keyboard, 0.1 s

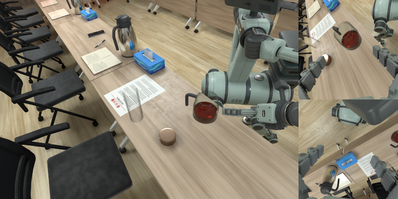R 233 227 1027, 0 100 0, -21 0 -98, 116. L 255 516 432, -39 63 67, 92 31 24, 116. Camera 697, -8 70 71, 99 12 0

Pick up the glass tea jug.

L> a5 f15 w6 i4 q2 l2
